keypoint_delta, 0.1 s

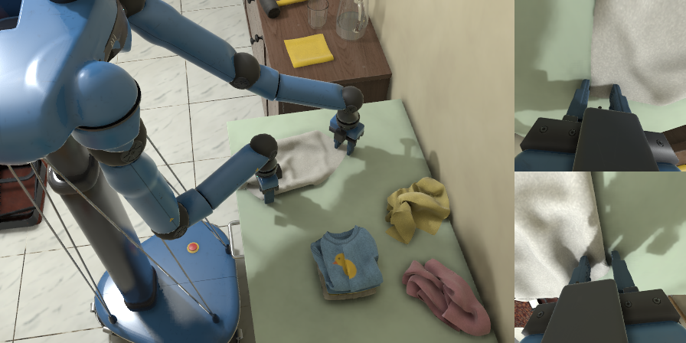R -35 1358 897, 0 100 0, 30 0 -95, 37. L 213 1359 1066, 1 100 3, -78 -1 62, 35. Base. Camera 2172, -4 81 58, 100 5 0

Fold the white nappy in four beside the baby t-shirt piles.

R499502504501501492497501506 L497502503503501496496500501 B500500500
